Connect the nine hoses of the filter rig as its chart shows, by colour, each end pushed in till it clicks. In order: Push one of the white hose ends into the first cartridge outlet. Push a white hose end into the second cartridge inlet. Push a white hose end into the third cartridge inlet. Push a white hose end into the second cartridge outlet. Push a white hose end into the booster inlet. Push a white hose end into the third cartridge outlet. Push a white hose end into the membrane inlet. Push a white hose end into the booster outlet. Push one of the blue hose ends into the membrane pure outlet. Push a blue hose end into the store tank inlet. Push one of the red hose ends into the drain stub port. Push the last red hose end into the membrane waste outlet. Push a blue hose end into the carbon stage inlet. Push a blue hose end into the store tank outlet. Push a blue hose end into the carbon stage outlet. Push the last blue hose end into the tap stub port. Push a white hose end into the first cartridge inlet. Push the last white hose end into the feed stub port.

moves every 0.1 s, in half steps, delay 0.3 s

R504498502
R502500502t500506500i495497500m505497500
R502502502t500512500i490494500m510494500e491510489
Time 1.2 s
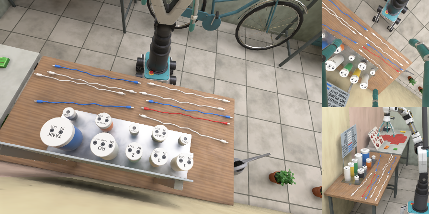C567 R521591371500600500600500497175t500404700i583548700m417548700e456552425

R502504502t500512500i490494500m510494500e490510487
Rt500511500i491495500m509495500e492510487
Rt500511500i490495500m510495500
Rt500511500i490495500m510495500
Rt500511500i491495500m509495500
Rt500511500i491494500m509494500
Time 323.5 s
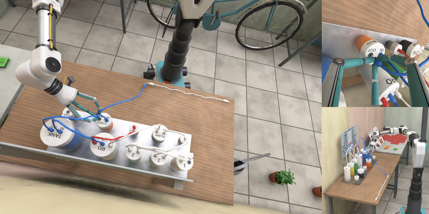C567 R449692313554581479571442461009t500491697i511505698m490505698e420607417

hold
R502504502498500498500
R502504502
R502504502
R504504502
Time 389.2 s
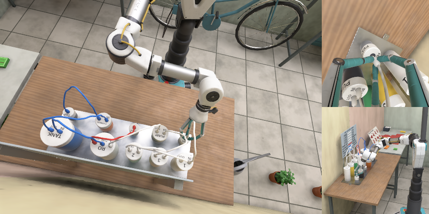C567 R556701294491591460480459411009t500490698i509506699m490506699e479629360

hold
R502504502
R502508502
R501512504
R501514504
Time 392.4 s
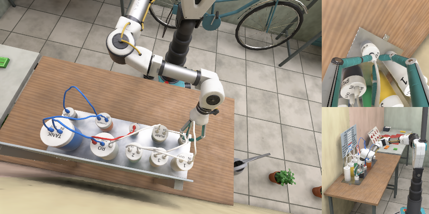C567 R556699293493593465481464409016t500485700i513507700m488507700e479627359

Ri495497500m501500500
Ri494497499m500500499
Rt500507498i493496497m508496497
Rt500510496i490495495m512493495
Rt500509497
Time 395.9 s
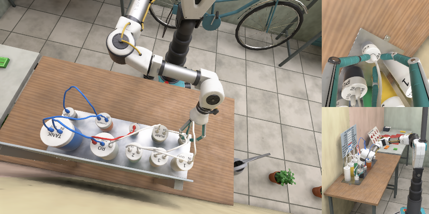C567 R556700293493593465481464409029t500479700i518510700m482511699e479627359

R517456575e488484501
R518450587506500499500
R518446599508500499500
R521448609510500499500
R522450618512500499500
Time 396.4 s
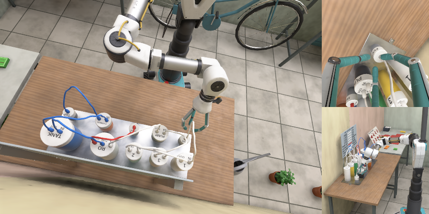C567 R559693306493594466481465408030t500479700i518511700m481511700e477626359

R522452618512500499500e502484496
R521454611510500499500e505478495
R518458599508500499500e505456491
R516466587e505456491
R514472570e503464492
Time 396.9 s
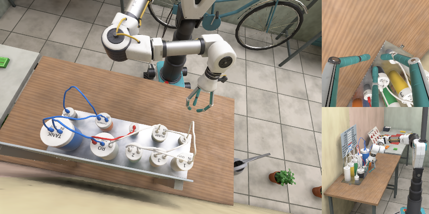C567 R562684326494596471480471406030t500479700i518511700m481511700e477623359

R511478556e503468494
R508486535e502474496
hold
R503496508502500500500
R501498504
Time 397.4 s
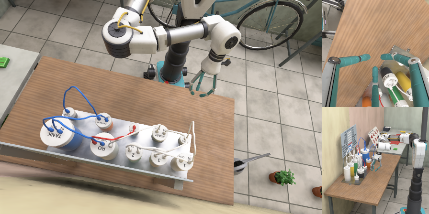C567 R565677344495596474480474406030t500479700i518511700m481511700e478616357

hold
hold
hold
hold
hold
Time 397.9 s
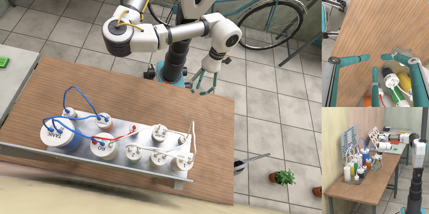C567 R565676345495597475480475405030t500479700i518511700m481511700e479613357

hold
hold
hold
hold
hold
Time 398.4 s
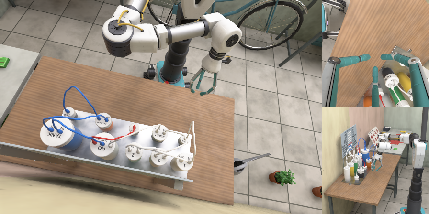C567 R565676345495597475480475405030t500479700i518511700m481511700e479613357

done
